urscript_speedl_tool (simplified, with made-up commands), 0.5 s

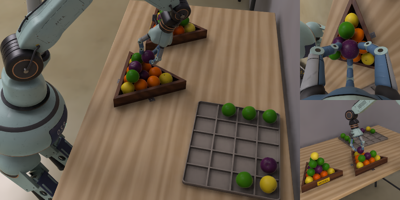R -2 978 1255, -41 91 9, 90 41 -15, 46, tips 0 -31 146, 27 16 146, -27 16 146. Base. Camera 1113, 0 70 71, 100 0 0

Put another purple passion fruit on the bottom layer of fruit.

speedl(in_tool([-0.002, 0.026, 0.057, 0.00, 0.02, -0.01]), a=5)
rq_move(200)
set_thumb([0.000, -0.004, 0.002])
set_index([0.003, 0.001, 0.001])
set_middle([-0.003, 0.001, 0.001])
set_base([0.000, 0.000, 0.000])
